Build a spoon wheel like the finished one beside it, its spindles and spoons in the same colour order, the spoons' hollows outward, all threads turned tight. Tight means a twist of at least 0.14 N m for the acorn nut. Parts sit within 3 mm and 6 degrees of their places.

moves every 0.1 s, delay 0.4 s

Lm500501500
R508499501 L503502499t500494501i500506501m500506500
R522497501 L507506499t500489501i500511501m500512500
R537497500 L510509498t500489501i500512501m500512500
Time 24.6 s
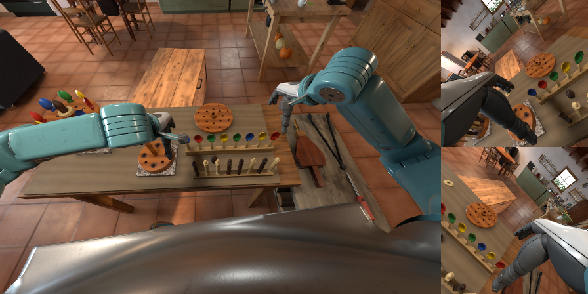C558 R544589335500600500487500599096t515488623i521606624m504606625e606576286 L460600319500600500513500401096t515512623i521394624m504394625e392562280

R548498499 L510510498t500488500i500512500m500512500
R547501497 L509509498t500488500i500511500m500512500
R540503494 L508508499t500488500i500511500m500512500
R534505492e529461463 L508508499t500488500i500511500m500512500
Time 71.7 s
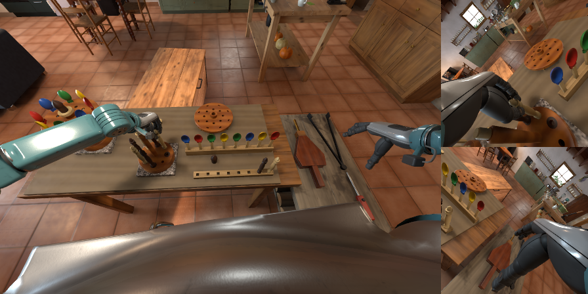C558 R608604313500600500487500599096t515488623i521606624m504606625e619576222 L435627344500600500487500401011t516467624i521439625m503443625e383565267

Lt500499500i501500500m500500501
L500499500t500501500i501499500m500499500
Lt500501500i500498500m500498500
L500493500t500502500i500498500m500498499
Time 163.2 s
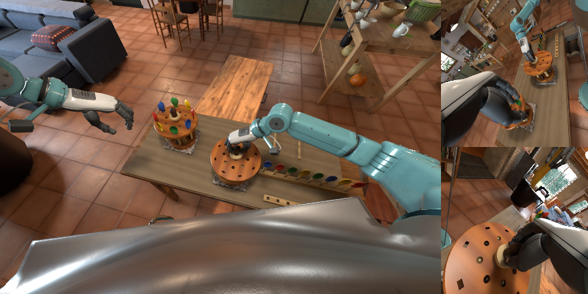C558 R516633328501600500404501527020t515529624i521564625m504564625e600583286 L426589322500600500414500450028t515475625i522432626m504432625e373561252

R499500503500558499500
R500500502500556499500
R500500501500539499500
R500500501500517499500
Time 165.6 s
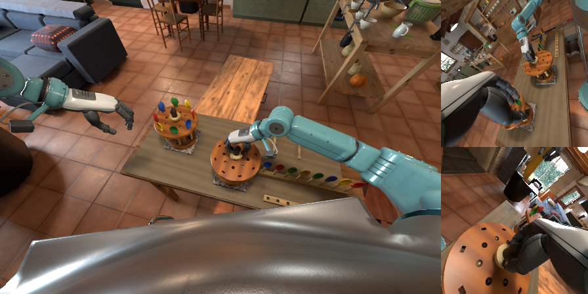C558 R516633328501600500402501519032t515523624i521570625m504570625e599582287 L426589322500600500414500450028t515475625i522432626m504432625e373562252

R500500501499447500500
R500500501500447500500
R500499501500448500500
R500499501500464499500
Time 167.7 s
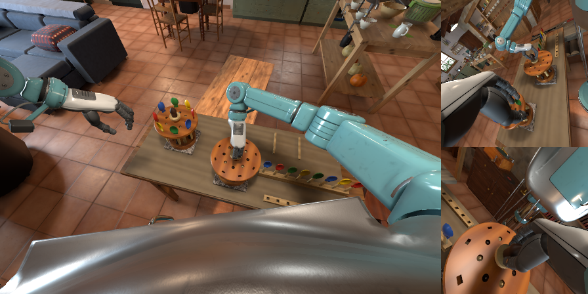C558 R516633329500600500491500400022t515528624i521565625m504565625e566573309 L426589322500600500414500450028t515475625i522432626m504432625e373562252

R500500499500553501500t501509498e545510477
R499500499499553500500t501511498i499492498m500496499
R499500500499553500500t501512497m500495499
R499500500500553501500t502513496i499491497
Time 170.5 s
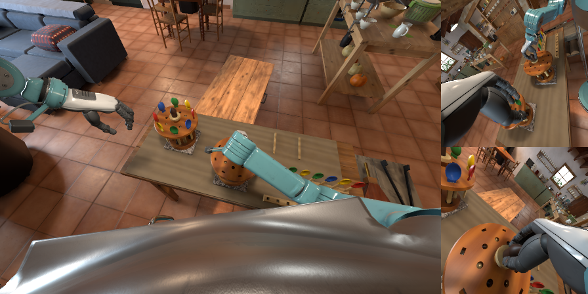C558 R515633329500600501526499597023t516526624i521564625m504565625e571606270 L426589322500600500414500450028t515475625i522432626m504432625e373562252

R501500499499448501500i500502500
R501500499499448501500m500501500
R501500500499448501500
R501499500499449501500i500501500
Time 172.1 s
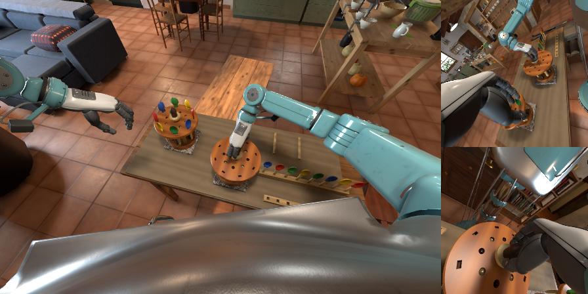C558 R516633328499600500451499413031t515524624i521570625m504570625e577575306 L426589322500600500414500450028t515475625i522432626m504432625e373561252

hold
hold
Rt500504500i500497500m500495500
Rt500505500
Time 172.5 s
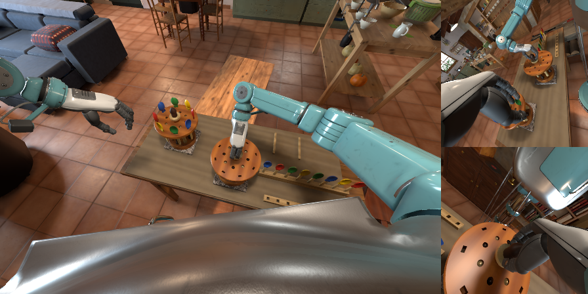C558 R516633329500600499470499405031t515524624i521570625m504570625e571574308 L426589322500600500414500450028t515475625i522432626m504432625e373562252

Ri500496500m500495500
Rt500504500i500496500m500495500
Rt500504500m500500499
Rt500503499i500499500m500498499
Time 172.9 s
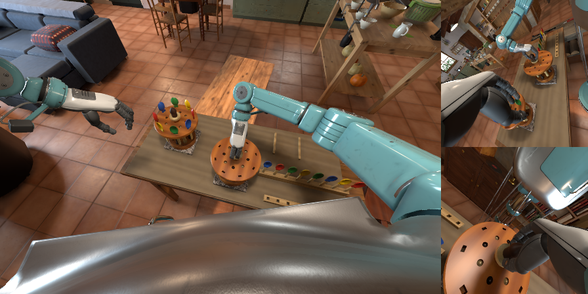C558 R516633329500600500471500404030t515524624i521569625m504569625e571574308 L426589322500600500414500450028t515475625i522432626m504432625e373562252

Rt500508498i500496499m500497499
Rt500510497i500495498m500495498
R500500499500508500500t500508498
R500500499500528500500t500509498i500494499m500495499
R500500499500546500500
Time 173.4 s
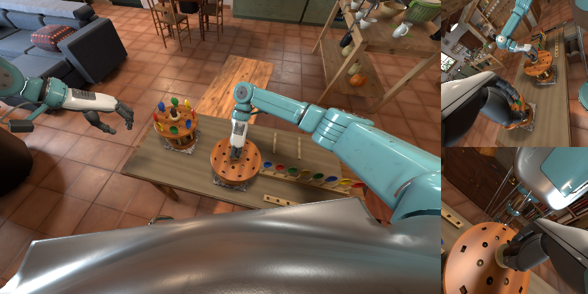C558 R516633329500600500470500404022t516529624i521566625m504565625e571574308 L426589322500600500414500450028t515475625i522432626m504432625e373562252

R500500499500553500500e545509477
R500500499500554501500t502511497m500495498
R499501500500554501500t502513497i499494498m500494498
R499501500500554500500t502514496i499493498
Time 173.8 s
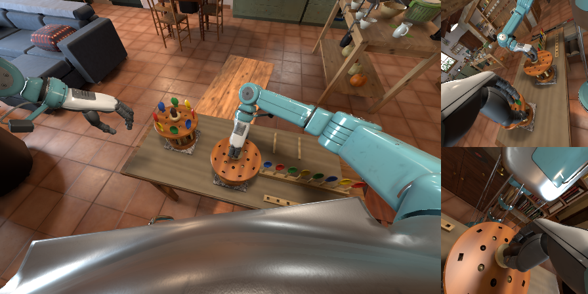C558 R516633328501600500446500416020t515529624i521565625m504564625e576575306 L426589322500600500414500450028t515475625i522432626m504432625e373561252

R499500500500553500500
R499500501500552501500
R498500501500552501500
R498500501500552501500
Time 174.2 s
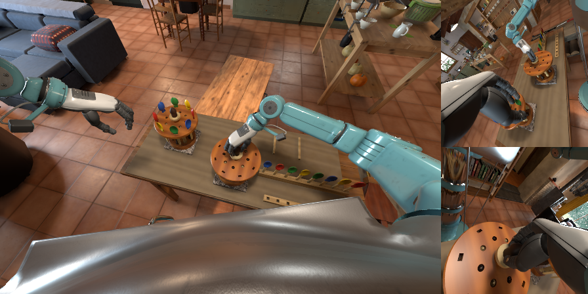C558 R516634328501600500402501478019t516530624i521564625m504564626e593579295 L426589322500600500414500450028t515475625i522432626m504432625e373562252

R498500501500553501500
R499500502500554500500
R499500503500555500500
R500500503501555499500
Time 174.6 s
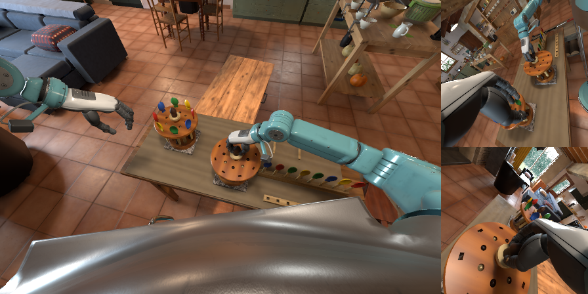C558 R516634328501600500414501551019t516530624i521564625m504564626e601583285 L426589322500600500414500450028t515475625i522432626m504432625e373561252

R500500503500555499500
R500500502500550499500
R500500501500531499500
hold
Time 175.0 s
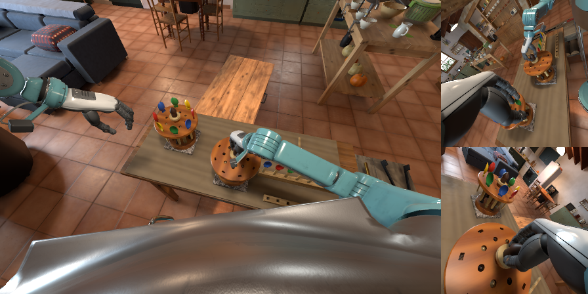C558 R515634328499600500475500597019t516530624i521563625m504564626e590597276 L426589322500600500414500450028t515475625i522432626m504432625e373561252

R500500501500502499500t501512497i500496499m501495498
Rt500510497i500497499m501496498
Rt500512497i500496499m501495498
R501500501500499500500t500509498i500497499m500496499
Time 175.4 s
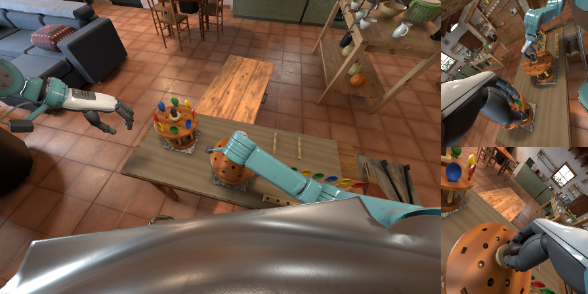C558 R515634328499600500531500595019t516530624i521563625m504564626e571605271 L426589322500600500414500450028t515475625i522432626m504432625e373561252

R501500500500495500500t500503500i500499500m500499500
R501500500500491500500t500499500i500501500m500501500
R501500500499484499500i500502500m500502500
R501501500499476499500t499499500i500502500m500502500e527491506
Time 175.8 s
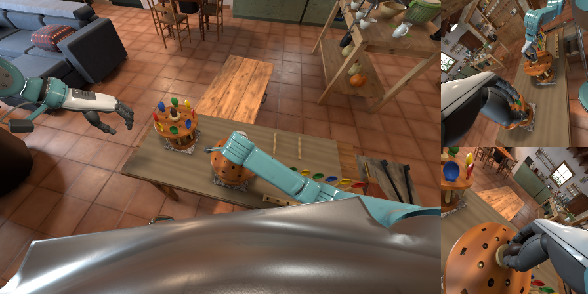C558 R515634329500600500532500595019t515529624i521563625m504564626e570605271 L426589322500600500414500450028t515475625i522432626m504432625e373562252

R501501500500465500500t499498500i500503500m500503500
R501501499500457500500t499497499i500504500m500505500
R500500499500453500500t499497499
R500500499499453500500i500503500
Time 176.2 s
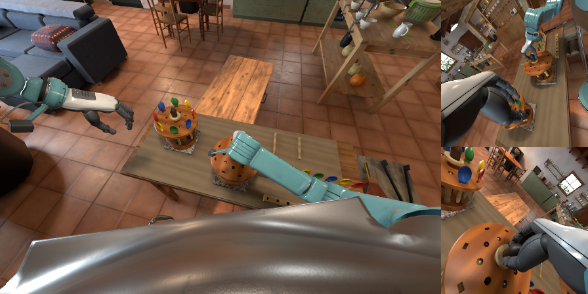C558 R515633329500600500515500599024t516527625i521565625m504565626e574604272 L426589322500600500414500450028t515475625i522432626m504432625e373562252

R500500499499453500500t500499500
R501501499499453500500
R501500500499453501500
R501500500499453501500
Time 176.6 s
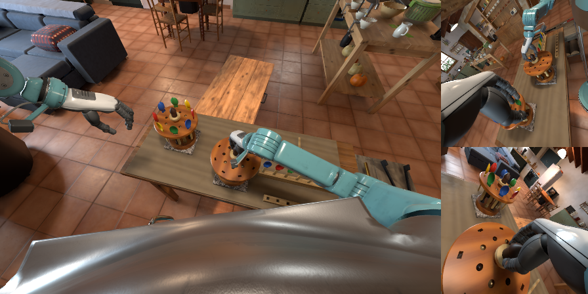C558 R515634329500600501455500589031t515523624i521569625m504570626e590597275 L426589322500600500414500450028t515475625i522432626m504432625e373562252

R501500501500453501500
R500499501500457501500
R499499500499474501500
hold
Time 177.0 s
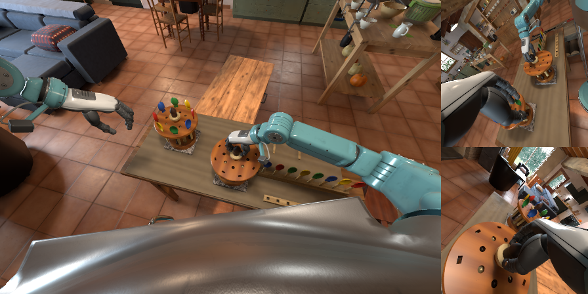C558 R516634328501600500409501542033t515523624i522570625m504571626e601584284 L426589322500600500414500450028t515475625i522432626m504432625e373561252

R500500499500498500500
hold
hold
Rt500503500i500498500m500495499
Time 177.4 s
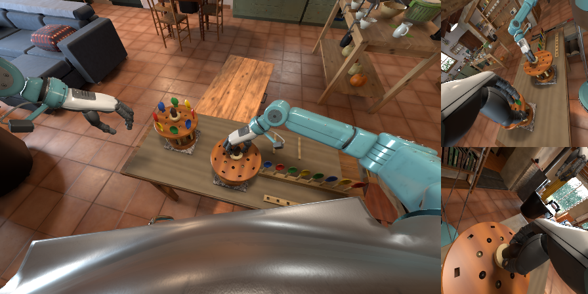C558 R516634328500600500400500495033t515523624i522570625m504571626e598578292 L426589322500600500414500450028t515475625i522432626m504432625e373561252

Rt500505500i500496500m500494499
Rm500494499
Rt500504500i500496500m500495500
Rt500504500i500496500m500496500
Rt500499500i500496500m500498500
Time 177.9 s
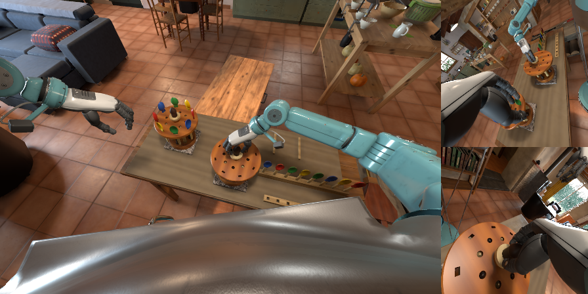C558 R516634328500600500400500494031t515523624i521570625m504569626e598578292 L426589322500600500414500450028t515475625i522432626m504432625e373561252

Rt500505498i499498499
R501501500t501516495i499492497m500496498
Rt502526492i499486495m500492497
Rt503526491i499484494m500492496
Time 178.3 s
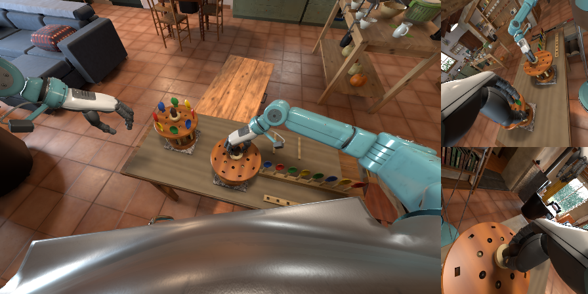C558 R516634328500600500400500494022t515527624i522565625m504563625e598578293 L426589322500600500414500450028t515475625i522432626m504432625e373562252

R500500500500503500500m501491496
R499500500500512500500t502521493i499485495m501493497
R500500500500520500500t502517495i500488497m501494498
R500500500500524500500t502519494
R500500500500525500500
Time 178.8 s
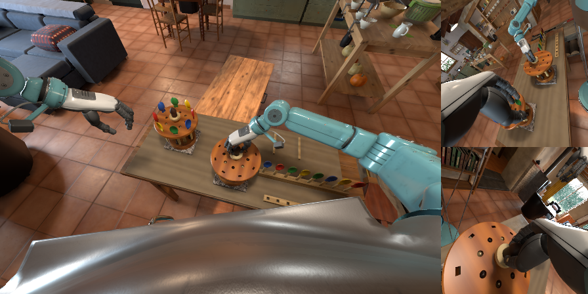C558 R516634328500600500400500494018t515530624i521565625m503562625e598578292 L426589322500600500414500450028t515475625i522432626m504432625e373561252

R499500500500525500500t504519494m500493497
R499500501500525500500t506522493i499487496m500492497
R499500501500526500500t507524492i499486495m500491496
R500500501500524500500t508526491i498485495m500490496
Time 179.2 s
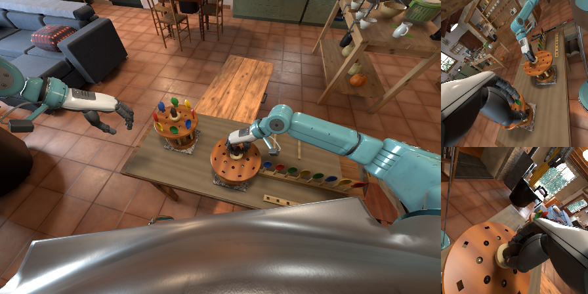C558 R516634328500600500403500523019t513530624i522564625m504562625e601579289 L426589322500600500414500450028t515475625i522432626m504432625e373561252

R500500500500518500500t509526491
R500500501500512500500t511526491m501490496
R500500501500510500500
R500500500500497500500
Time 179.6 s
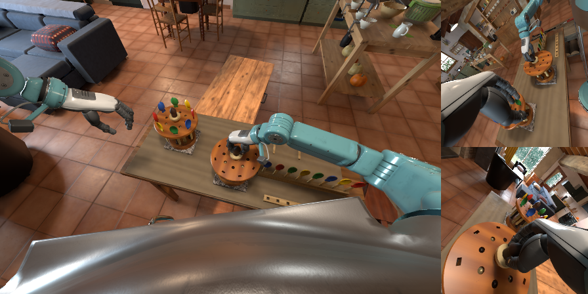C558 R516634328500600500417500556018t510530624i522563625m504563625e601583284 L426589322500600500414500450028t515475625i522432626m504432625e373562252

hold
Rt512526490
hold
hold
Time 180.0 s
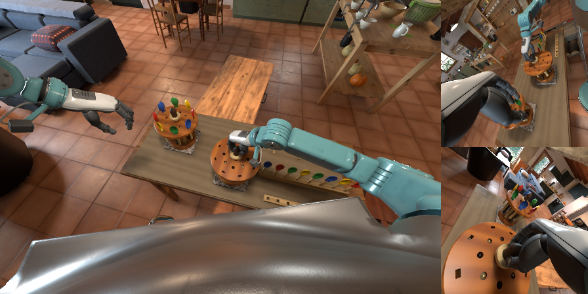C558 R516634328500600500427500568018t510530624i521563625m504563625e600587281 L426589322500600500414500450028t515475625i522432626m504432625e373561252

Rt507515496i499491497m500495498
Rt501501500i500499500m500499500
Rt500499500i500501500m500501500
Rt500499500i500502500m500502500
Rt501499500i500502500m500502500
Rt501498500i500502500m500503500
Rt502493500i500507500m500508500
Rt503491500i500508500m500509500
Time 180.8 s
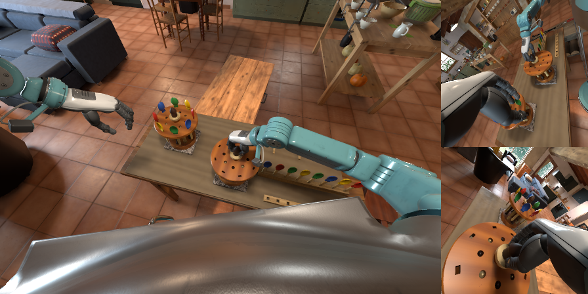C558 R516634328500600500423500564022t510527624i521564625m504564625e600586282 L426589322500600500414500450028t515475625i522432626m504432625e373561252

Rt503494500i500507500m500507500
hold
hold
Rt501500500
hold
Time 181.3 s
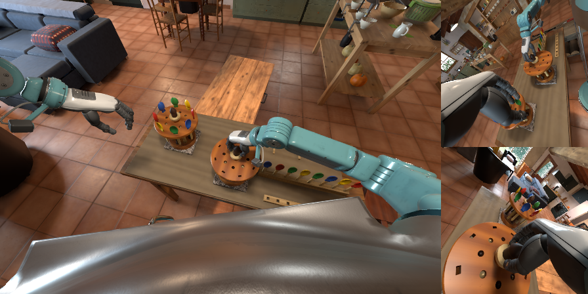C558 R516634328500600500423500564035t512521624i522571625m504571625e600586282 L426589322500600500414500450028t515475625i522432626m504432625e373561252

hold
R500488500
R500476500
R500473500
R501477501500501500500
R503484502499506501500
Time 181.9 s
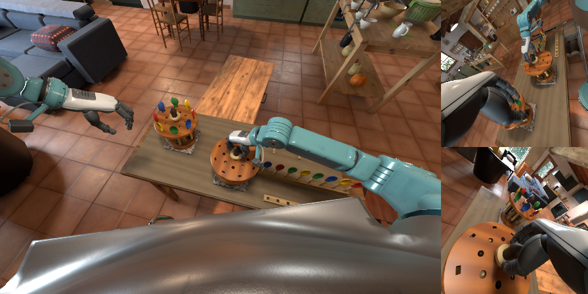C558 R516633328500600500423500564041t515519624i522575625m504575625e600586282 L426589322500600500414500450028t515475625i522432626m504432625e373561252

R507491505498513502500
R515497506497520503500
R524501506496525504500
R535511503496528505500
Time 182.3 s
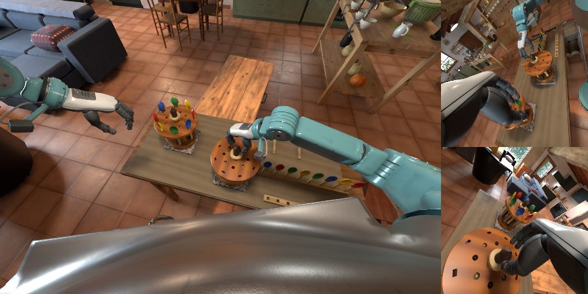C558 R516623328499600500424500565041t515519624i522575625m504575625e601583285 L426589322500600500414500450028t515475625i522432626m504432625e373561252

R542522499497528506500
R544530496498529506500
R543534495499530506500
R540537495499530506500
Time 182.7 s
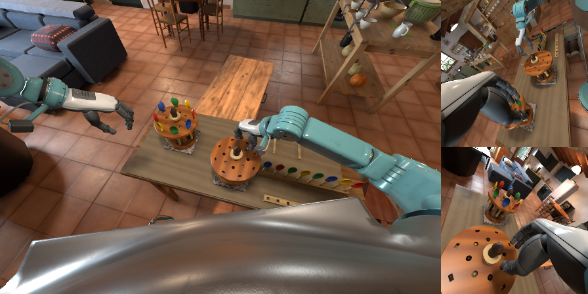C558 R524622331494600496448500585041t515519624i522575625m504575625e604584281 L426589322500600500414500450028t515475625i522432626m504432625e373562252

R537538494500529506500
R530535494500526505500e500509472
R522530495500521504500e496510478
R513525498501513502500e493509486
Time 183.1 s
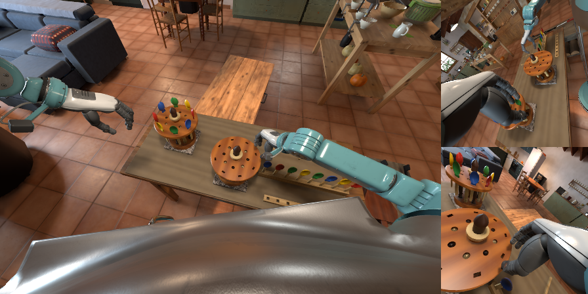C558 R541635329483599498488500599041t515519624i522575625m504575625e613584266 L426589322500600500414500450028t515475625i522432626m504432625e373562252

R506522499501506501500
R501521499
R500519499
R500512500
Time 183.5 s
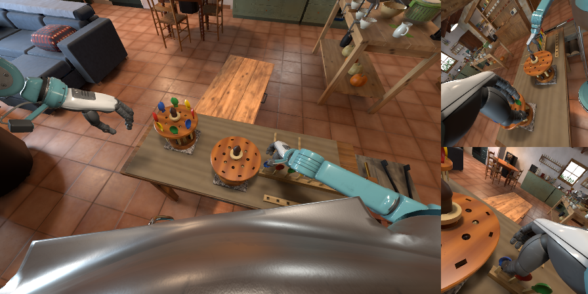C558 R553649327476597505522501597041t515519624i522575625m504575625e613587254 L426589322500600500414500450028t515475625i522432626m504432625e373562252

hold
hold
hold
R500500501t500505500i500495500m500495500
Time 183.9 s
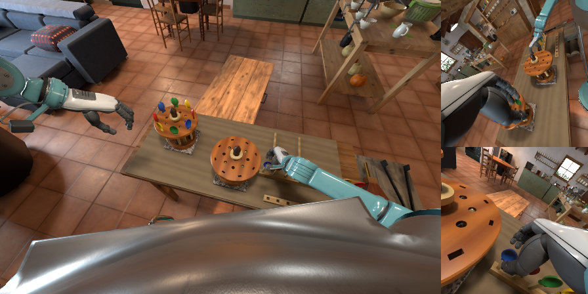C558 R553657327476597506525500597041t515519624i522575625m504575625e610591251 L426589322500600500414500450028t515475625i522432626m504432625e373562252

hold
R499501501i500495500m500495500
R500502501t500503500i500495500m500495500
R500501501t500503500i500495500m500495500
Rt500503500i500495500m500495500
Rt500503500i500495500m500494500
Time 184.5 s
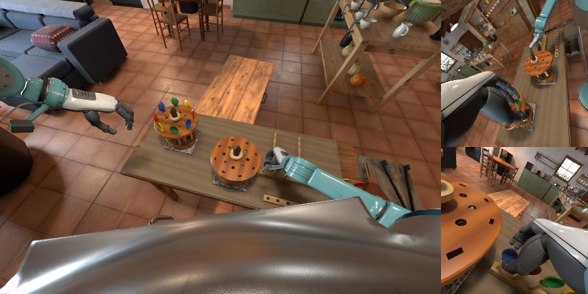C558 R553658327476597506525500597034t515522624i522571625m504571625e610591251 L426589322500600500414500450028t515475625i522432626m504432625e373562252

Rt500503500i500495500m500494500
Rt500504500i500494500m500494500
Rt500504500i500494500m500494500
Rt500504500i500494500m500494500
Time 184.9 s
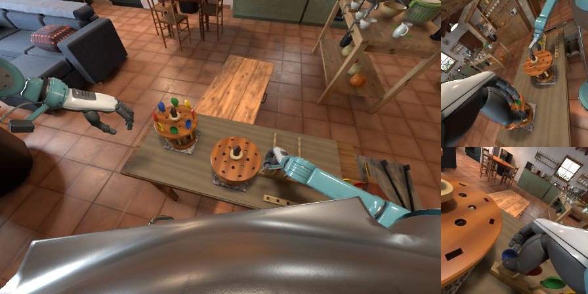C558 R553658328476597506525500597025t515526624i522565625m504565626e609592251 L426589322500600500414500450028t515475625i522432626m504432625e373562252

Rt500504501i500494500m500494500
Rt500504500i500494499m500495499
R500498500t500502499i499498499m500499499
R500487500t500507497i499496498m500498498
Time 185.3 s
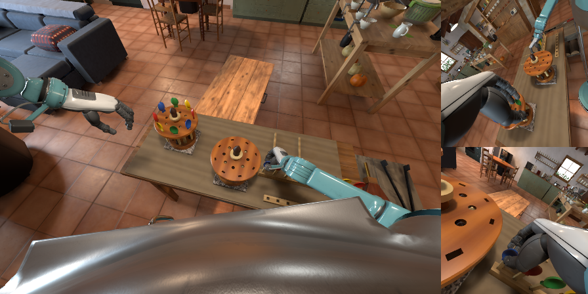C558 R553658328476597506525500597013t515530624i522558626m504558626e609592251 L426589322500600500414500450028t515475625i522432626m504432625e373562252

R500474500t501512496i499494497m500497498
R500465500500497500500t501513496i499492497m501496498
R498461500500494500500m501495498
R496455501500487500500
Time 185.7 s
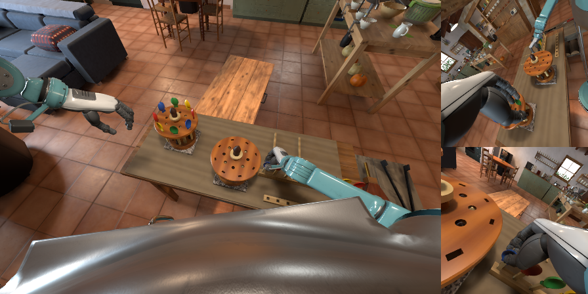C558 R553658328476597506525500597007t515531625i522554626m504553626e609592251 L426589322500600500414500450028t515475625i522432626m504432625e373562252

R494449502500481500500e525464521
R492445503500478500500i500492497e524459524
R489444502500477500500
R487447502501475500500
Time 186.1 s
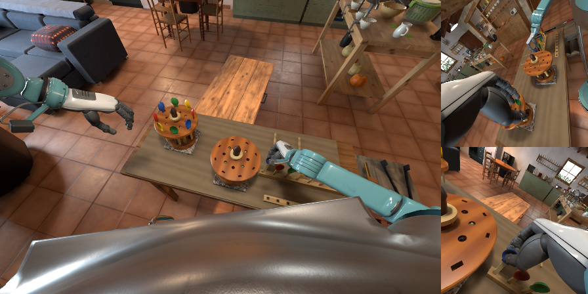C558 R553645328476597506521500598005t515533624i521554625m504553625e615586253 L426589322500600500414500450028t515475625i522432626m504432625e373562252

R485453501501471500500
R483468496500469501500
R480483490500467501500
R475495479500468501500
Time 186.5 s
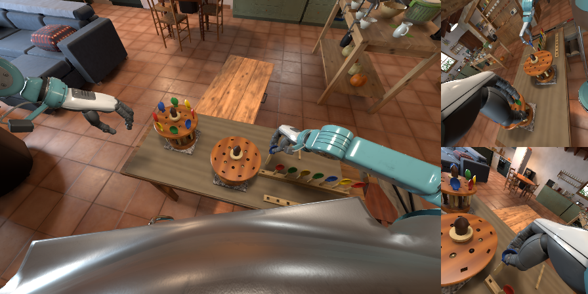C558 R550622328476597499491499600005t515533624i521553625m504553625e624570262 L426589322500600500414500450028t515475625i522432626m504432625e373561252

R470500471501470501500
R475503474501476501500
R485504484500484501500
R494503493499492501500
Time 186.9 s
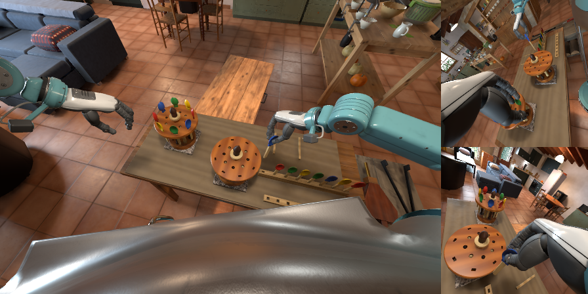C558 R543608326478597489449498586005t515533624i521553625m504553625e625562269 L426589322500600500414500450028t515475625i522432626m504432625e373561252

R499501498500497500500
hold
hold
R498503501
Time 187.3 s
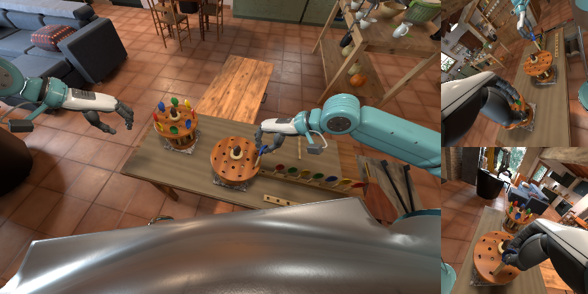C558 R533608316482597483423497564005t515533624i521553625m504553625e623566272 L426589322500600500414500450028t515475625i522432626m504432625e373561252

R497505501
R498506501
R500505500
R501507500500499500500
